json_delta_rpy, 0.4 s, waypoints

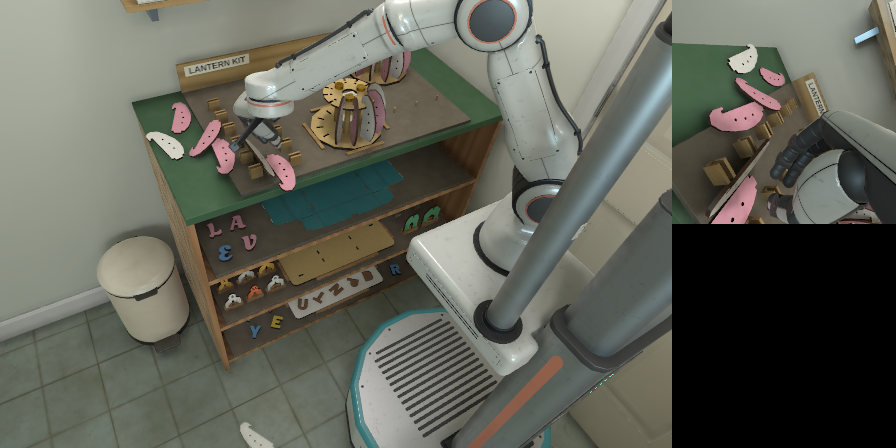R 593 320 953, 10 -42 -90, 98 21 1, 17, tips 21 47 176, 34 86 178, 9 86 178, -14 57 93, -30 56 85. Base. Camera -261 678 1699, 54 -37 -75, -49 -87 7

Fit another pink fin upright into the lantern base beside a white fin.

{"arm": {"position": {"x": -72.3, "y": 5.5, "z": 2.0}, "rotation": {"roll": -22.0, "pitch": 7.5, "yaw": 23.2}, "thumb": {"thumb_x": 0.1, "thumb_y": -0.3, "thumb_z": 0.0}, "middle": {"middle_x": 0.0, "middle_y": 0.3, "middle_z": 0.0}, "ring": {"ring_x": -0.1, "ring_y": 0.1, "ring_z": 0.2}, "little": {"little_x": 0.3, "little_y": -0.1, "little_z": 0.4}}, "base": {"forward": 0.1, "left": 0.0, "turn_left": 0.0}}
